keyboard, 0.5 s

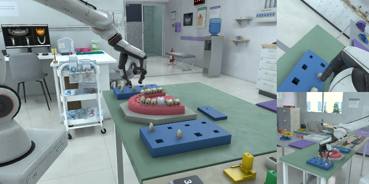R -26 223 939, 0 100 0, 96 0 28, 23, tips 21 35 177, 21 98 178, 9 61 105, -14 57 94, -30 55 84. Base. Camera 301, -1 28 96, 100 2 0

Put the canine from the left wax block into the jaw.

> f5 w1 x2 thumb 0 3 0 index 0 -3 0
